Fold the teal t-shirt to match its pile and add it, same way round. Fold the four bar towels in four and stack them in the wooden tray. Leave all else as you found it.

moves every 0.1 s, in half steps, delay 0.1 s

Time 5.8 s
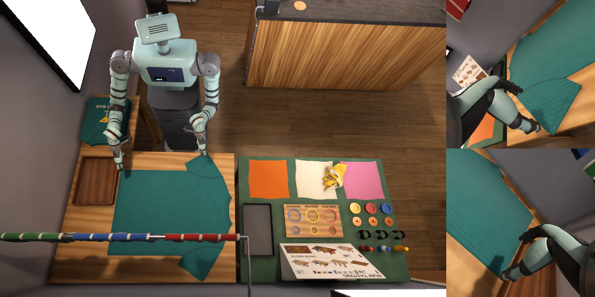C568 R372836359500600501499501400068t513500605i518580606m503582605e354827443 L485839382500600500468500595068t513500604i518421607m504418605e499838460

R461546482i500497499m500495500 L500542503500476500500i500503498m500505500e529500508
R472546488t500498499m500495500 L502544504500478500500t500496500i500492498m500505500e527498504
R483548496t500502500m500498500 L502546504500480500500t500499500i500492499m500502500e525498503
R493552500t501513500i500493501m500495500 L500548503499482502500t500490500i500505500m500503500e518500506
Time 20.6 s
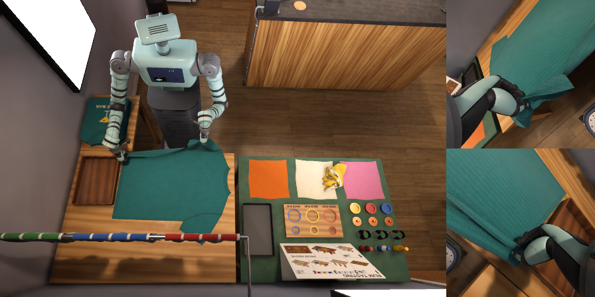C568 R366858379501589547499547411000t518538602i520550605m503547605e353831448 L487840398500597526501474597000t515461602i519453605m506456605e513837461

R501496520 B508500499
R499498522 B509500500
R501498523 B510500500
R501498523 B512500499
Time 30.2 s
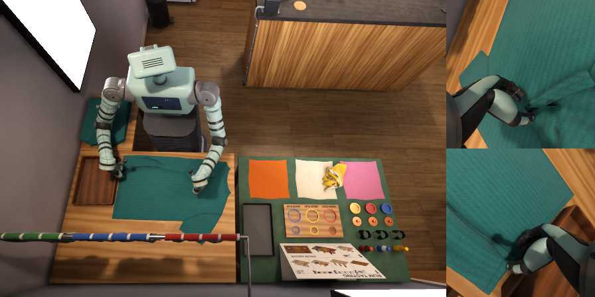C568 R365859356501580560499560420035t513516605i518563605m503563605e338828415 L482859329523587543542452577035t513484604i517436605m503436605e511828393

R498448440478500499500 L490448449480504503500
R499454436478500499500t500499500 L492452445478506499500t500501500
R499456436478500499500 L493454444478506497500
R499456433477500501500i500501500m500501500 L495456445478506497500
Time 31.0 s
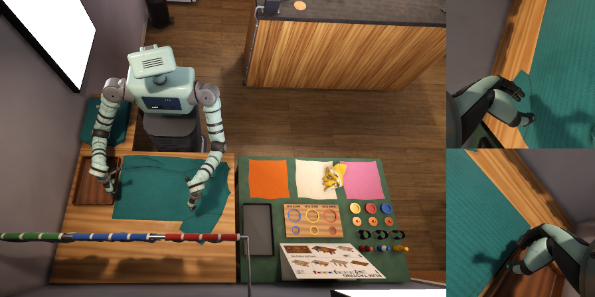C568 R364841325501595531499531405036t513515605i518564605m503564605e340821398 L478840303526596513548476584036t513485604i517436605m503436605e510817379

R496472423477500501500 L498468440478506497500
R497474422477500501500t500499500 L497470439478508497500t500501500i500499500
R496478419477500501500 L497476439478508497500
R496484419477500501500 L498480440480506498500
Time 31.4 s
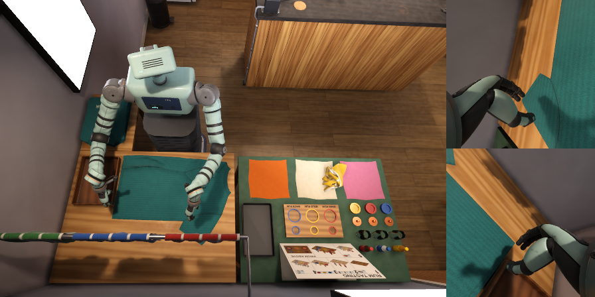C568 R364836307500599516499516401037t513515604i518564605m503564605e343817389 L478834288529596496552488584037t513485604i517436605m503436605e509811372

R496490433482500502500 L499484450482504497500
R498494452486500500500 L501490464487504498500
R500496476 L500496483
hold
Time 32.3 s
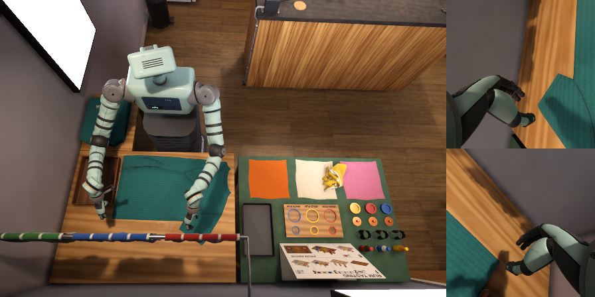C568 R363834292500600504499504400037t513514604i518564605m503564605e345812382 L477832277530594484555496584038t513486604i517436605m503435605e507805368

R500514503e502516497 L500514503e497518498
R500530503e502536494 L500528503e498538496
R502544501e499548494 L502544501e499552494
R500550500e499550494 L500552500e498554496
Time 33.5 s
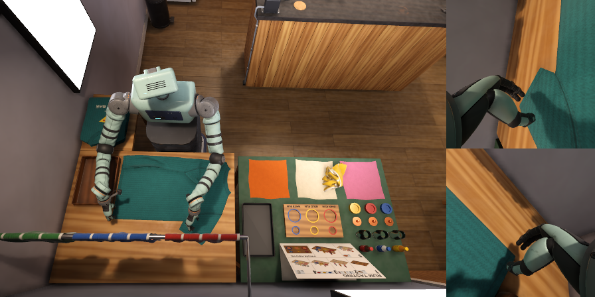C568 R363858292500600504499504400037t513514604i518564605m503564605e343838381 L477856277530594485555496584038t513486604i517436605m503435605e508833366

R499508502e489532487 L500508503e501538488
R500496503e494512491 L500496503497500500500
hold
L501496506500500500500
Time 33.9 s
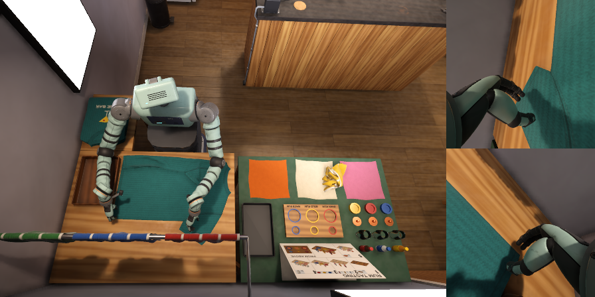C568 R363862292500600504499504400037t513514604i518564605m503564605e341845379 L477859277530594484555497584038t513486604i517436605m503435605e509842364

hold
hold
R502498501499500502500 L500496500
R502484501e500482500 L502484501e497482500
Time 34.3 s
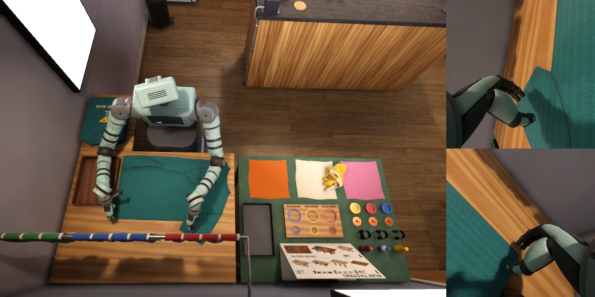C568 R363862293500600504499504400037t513514604i518564605m503564605e341844379 L477859278530594484555497584038t513486604i517436605m503435605e509842364

R500466503e499460502 L502466504e497462505
R499450504498500499500e500446503 L501452506497500500500e495446507
R501444506e502442501 L501446506e495440504
R502448504e504444501 L500448503e493440503
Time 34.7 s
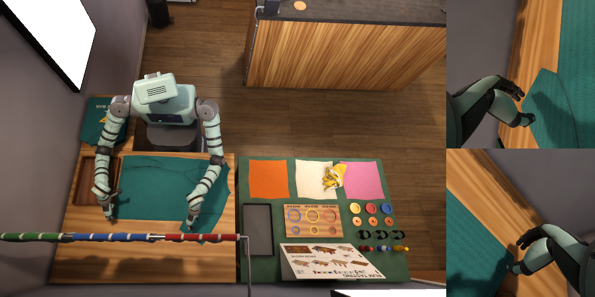C568 R363855292500600503499503400037t513514604i518564605m503564605e340837380 L477852277530594483555497584038t513486604i517436605m503435605e508835365

R502456501e506446502 L500456500e493442503
R500458500e506448502 L500460500e492444504
R500460500e506450502 L500460503e492446504
R500462503e506452502 L502462504e492448504
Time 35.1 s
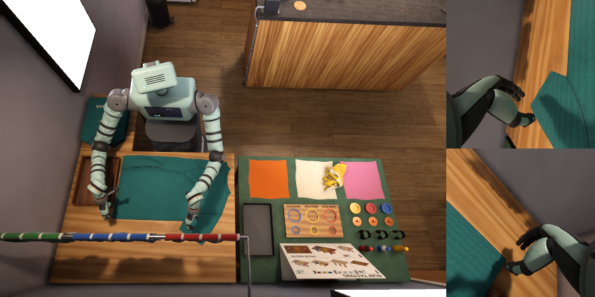C568 R363844293500600503499503400037t513514604i518564605m503564605e341825381 L477842277530594483555498584038t513486604i517436605m503435605e507822366

R500460503e506452502 L500460503e493448503
R502462501e506452502 L500462503500500500500e492448501
R502470501e508454503 L502470501e492450504
R502482501e508464503 L502482501e492460504
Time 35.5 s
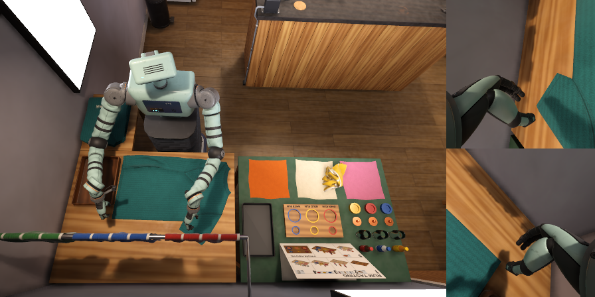C568 R363836292500600503499503400037t513514604i518564605m503564605e342814382 L477833277530594483555497584038t513486604i517436605m503435605e506811368

R500494503502500501500 L500494503503500500500
R500500503
R502498501500500500500 L500498500500500500500
hold
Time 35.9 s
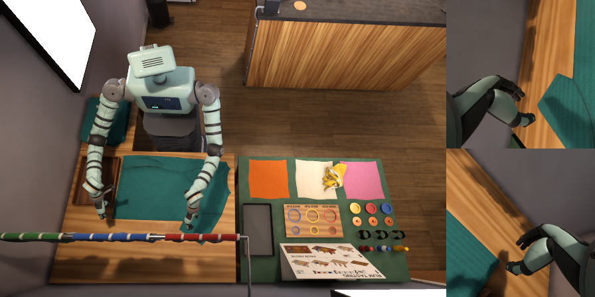C568 R363835293500600504499504400037t513514604i518564605m503564605e343810382 L477832278531594485555496584038t513486604i517436605m503435605e505806368

hold
L502494528500500503500t500499500i500501500m500501500
L503496554501498506500t500497500i500503500m500503500
L504500574503498510500t500496500m500502500
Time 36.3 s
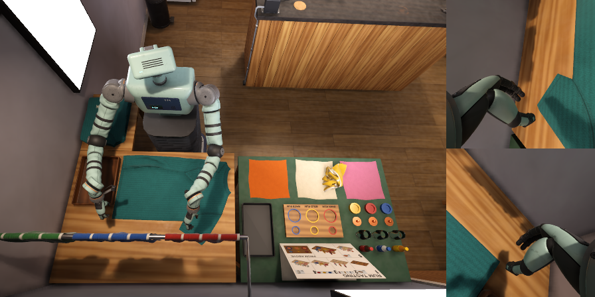C568 R363835292500600504499504400037t513514604i518564605m503564605e343810383 L477832281529594485555497584037t513485604i517436605m503436605e507811372

L505504589504498512500t501487498i500508499m500504499
L508508596505498513500t500497500i500503500m500503500
L507510593505496513500t500494499i500505499m500504499
L508514589506496512500t499502501i500501500m500501500
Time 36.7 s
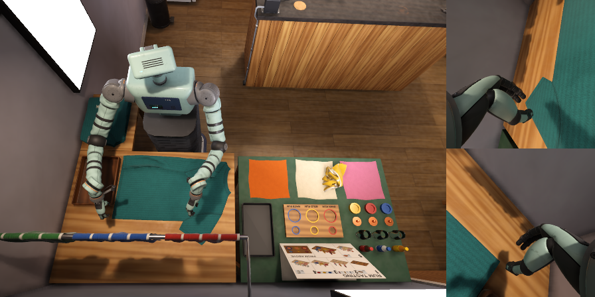C568 R363835292500600504499504400037t513514604i518564605m503564605e343810382 L478834300521597487553500585024t513478604i517442605m503440605e512823386

L507518586508498513500t500498500i500502500m500501500
L508520582508498513500t501489497i500507498m500504499
L510522576506496512500t500498500i500503500m500504500
L511526574505496513500t500500501i500502501m500504501
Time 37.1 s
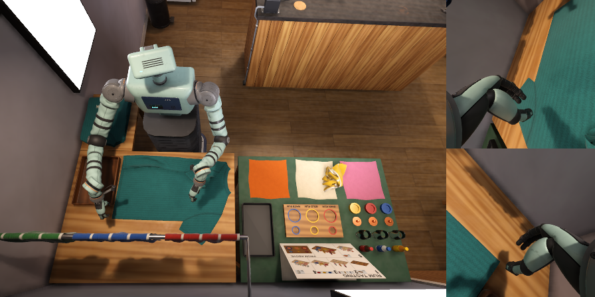C568 R363835292500600504499504400037t513514604i518564605m503564605e343810382 L479837316513599491552501586018t513474603i517445604m503442605e515829397

L511528571505498513500t499502502m500503501
L510530566505498513500t500499501i500503500m500504500e506522568
L510532561506498512500t500494499i500505499m500503499e503520568
L510538561506498509500t501484495i500511497m501506498
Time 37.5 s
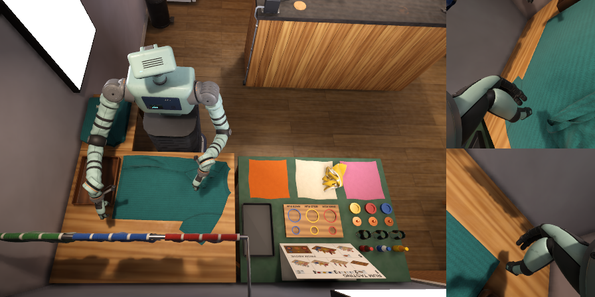C568 R363834292500600504499504400037t513514604i518564605m503564605e343810382 L481844331503600494549504587014t513474604i517448605m503447605e517835413

L512544560503498507500t500498500i500501500m500501500
L511556550t501492497i500504498m500503499
L509566539t499507502i500496501m500499501
L505558523
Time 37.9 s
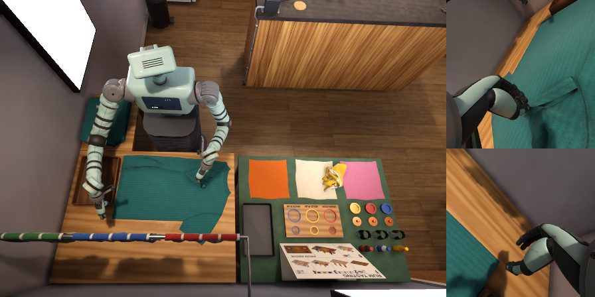C568 R363834292500600504499504400037t513514604i518564605m503564605e343810382 L483855343498600496548504588001t513465603i517454604m503451604e519837429

L503542510i500496502
L502522501t500503501
L500506500
hold
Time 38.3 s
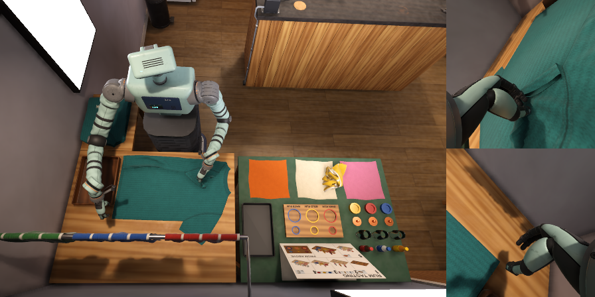C568 R363834292500600504499504400037t513514604i518564605m503564605e343810382 L484865346498600496548504588009t512471604i518450605m504450605e518837435

hold
hold
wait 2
L500496500
hold
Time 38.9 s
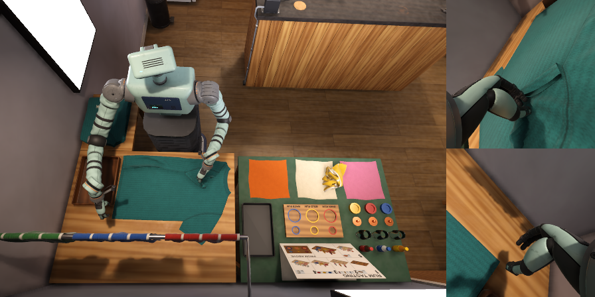C568 R363834292500600504499504400037t513514604i518564605m503564605e343810382 L484865346498600496548504588009t512472604i518450606m504450605e518837435

L500496503
hold
hold
L502502501
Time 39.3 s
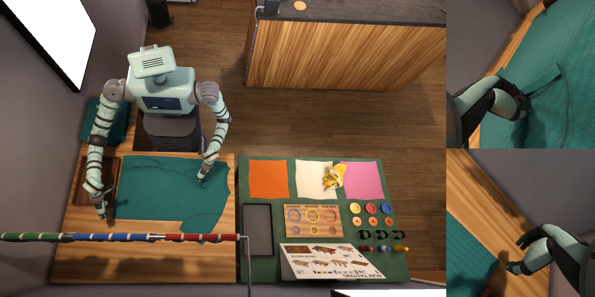C568 R363834292500600504499504400037t513514604i518564605m503564605e343810382 L484865346498600496548504588009t512472604i518450606m504450605e518837435

L502506501
L500510503
L500514503501500498500
L500512503
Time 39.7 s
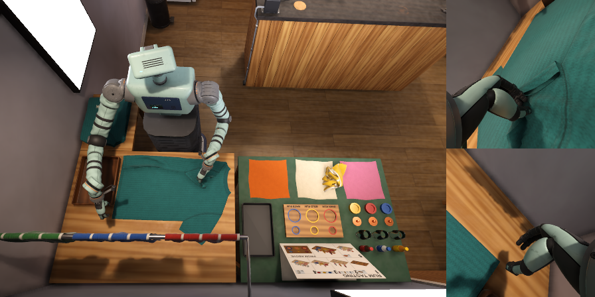C568 R363834292500600504499504400037t513514604i518564605m503564605e343810382 L484867346498600497548504588009t512472604i518450606m504450605e518837436

L499506502
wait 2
L502498501
hold
Lt500502500i500498500m500497500
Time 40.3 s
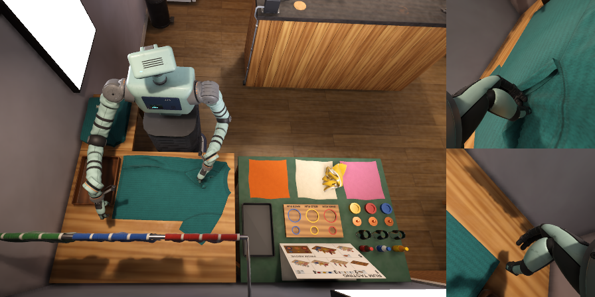C568 R363834292500600504499504400037t513514604i518564605m503564605e343810382 L484869346499600497548503588009t512472604i518450606m504450605e518837436

L500498500
L497498498t500502500i500498500
L495496497t500504500i500496500m500497500
L498496496t500503500i500497500
L498498496t500505500i500495500m500495500
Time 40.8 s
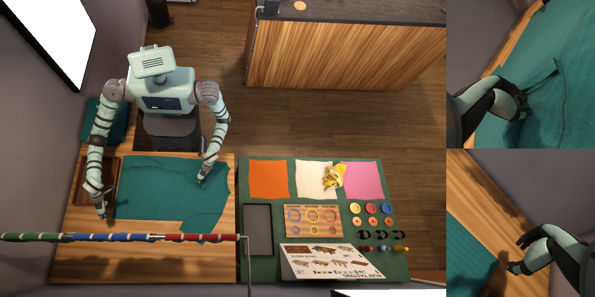C568 R363834292500600504499504400037t513514604i518564605m503564605e343810382 L484869345499600497548503588015t512474604i518447605m504447605e518838435

L498498496t500502500i500498500m500498500
L497496498t500505500i500495500m500495500
L497496498t500502500i500498500m500498500
L498498496t501506500i500494500m500494500e492502494
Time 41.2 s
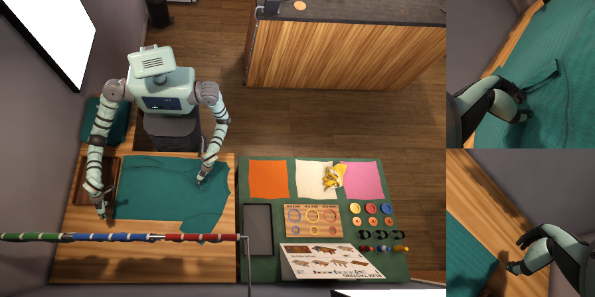C568 R363834292500600504499504400037t513514604i518564605m503564605e343810382 L483869344499600497548503588023t512479604i518443605m504443605e517838434

L498498496t501502500i500498500m500498500e492502494
L498496496t500506500i500494500m500494500e495500494
L498498496t500502500i500498500m500498500
L498498496t500507500i500493500m500493500
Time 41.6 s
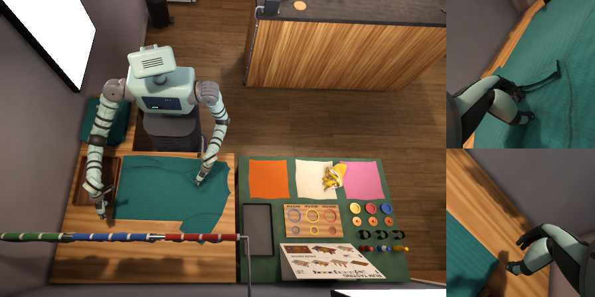C568 R363834292500600504499504400037t513514604i518564605m503564605e343810382 L483869343499600497548503588033t513483604i518438605m504438605e516838433

L497496498t500502500i500498500m500498500
L497496498t500507500i500494500m500494500
L498498496t500502500i500498500m500498500
L498498496t500507500i500493500m500494500
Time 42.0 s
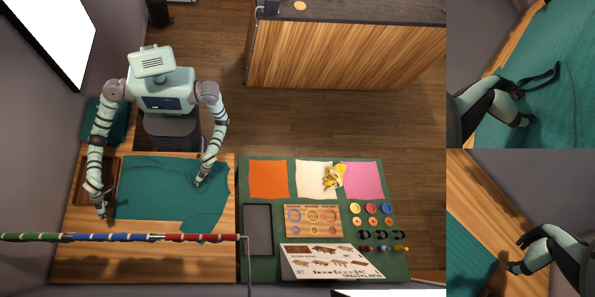C568 R363834292500600504499504400037t513514604i518564605m503564605e343810382 L482869342499600497548503588045t512489605i518432606m503432605e515838431

L497498498t500502500i500498500m500498500
L497496498t500507500i500494500m500494500
L498496496t500503500i500498500m500497500
L498498496t500507500i500493500m500493500
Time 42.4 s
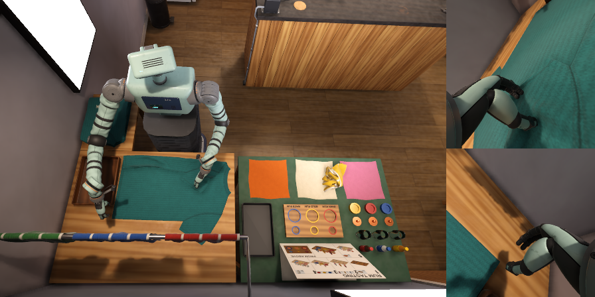C568 R363834292500600504499504400037t513514604i518564605m503564605e343810382 L481869341499600497548503588053t512493605i518428606m503428605e515838431

L498498496t500503500i500497500m500497500
Lt500507500i500494500m500494500
L500496497t500504500i500497500m500497500
L498496496t500506500i500494500m500494500
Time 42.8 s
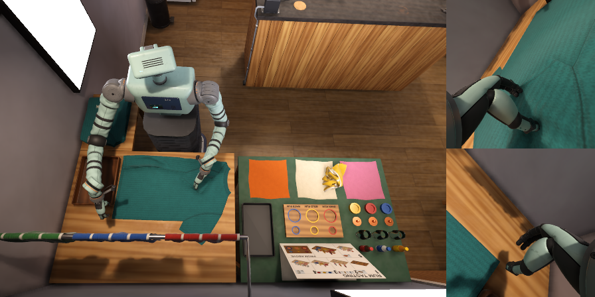C568 R363834292500600504499504400037t513514604i518564605m503564605e343810382 L481869340499600497548503588065t512500605i518422606m503422605e515838429

L498498496m500496500
L498498496t501505499i500495499m500494500
L497496498
L497496498t500505499i500495499m500494500
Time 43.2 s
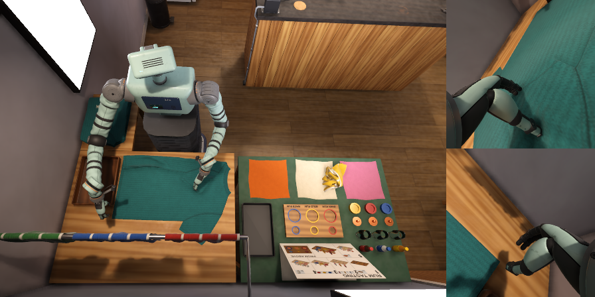C568 R363834292500600504499504400037t513514604i518564605m503564605e343810382 L480869338499600497548503588078t512506605i518415606m503416605e514838428

L498498496m500496500
hold
hold
hold
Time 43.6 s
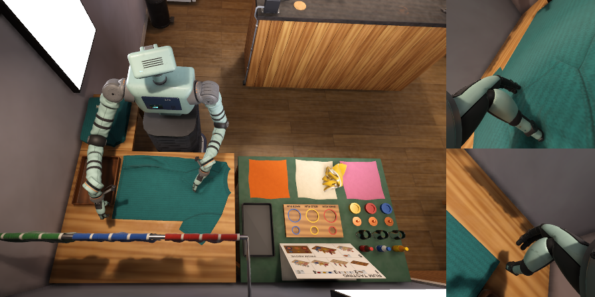C568 R363834292500600504499504400037t513514604i518564605m503564605e343810382 L480869337499600497548503588081t512511603i518411604m503410605e514838427

L499478502t500499501i500501501m500502500
L500460500t500496501i500504501m500503500
L501446496t500492502i500506502m500501500
L500438490500500497500t500484503i500509502m500503501
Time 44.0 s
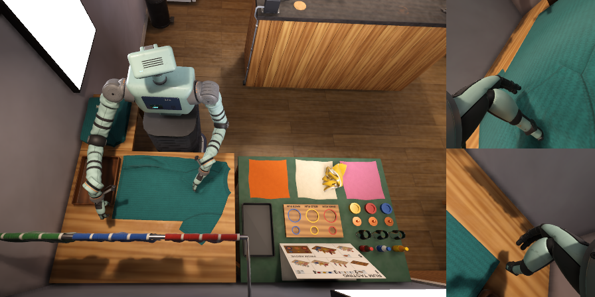C568 R363834292500600504499504400037t513514604i518564605m503564605e343810382 L480863337499600497548503588081t512509604i518415606m503413605e514838426

L496442485497502493500t500497500i500501499m500505500
L495450479497502490500t500499499i500500499
L497454473495502489500i500500499m500504500
L497456466495504489500i500503500m500505500
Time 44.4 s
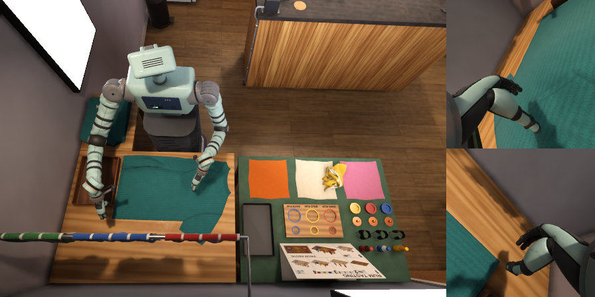C568 R363834292500600504499504400037t513514604i518564605m503564605e343810382 L479850332505600495549502587070t512500606i518419606m503418605e514836416

L497458456495504489500t500500499i500504500m500505500
L497460449495502489500t500496500i500504500m500505500e485484438
L498462444495502489500t500495500i500503500m500505500
L497466439495502489500t500495500i500504500m500505500
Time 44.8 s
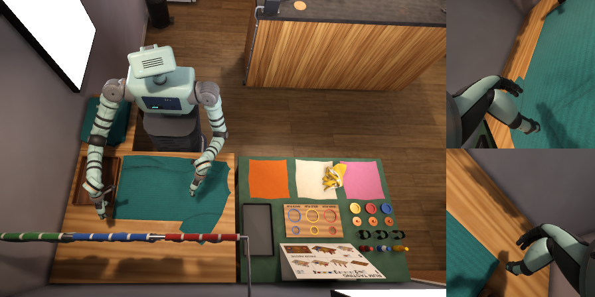C568 R363835292500600504499504400037t513514604i518564605m503564605e343810382 L479842321513599492551500586062t512498605i518424606m503424605e512833402

L497468429494502488500t500496500m500505500
L497470422494504488500t500496500i500503500m500505500
L497474417494504488500t500496500i500504500m500504500
L498478410494502488500t500496500m500505500
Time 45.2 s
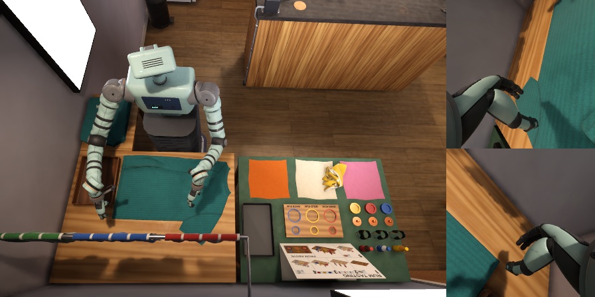C568 R363834292500600503499503400037t513514604i518564605m503564605e343810382 L478836303522597488553498585052t512493605i518428606m503430605e510824387

R500496503 L498482403495502489500t500496500i500504500m500504500
L497486400494502491500t500496500i500504500m500504500
L497492417494502491500t500496500i500504500
L500494441495502494500
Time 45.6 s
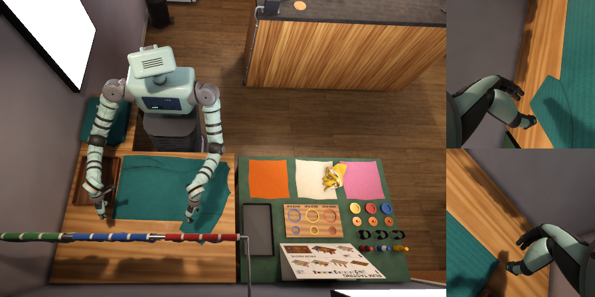C568 R363834292500600503499503400037t513514604i518564605m503564605e343810382 L477834284528595486554496584043t512489605i518432606m503434605e506814375

L502496470t501487498i500509499m500505499
L503496492t500499500i500502500m500501500
Lt500501500m500499500
Li500497500
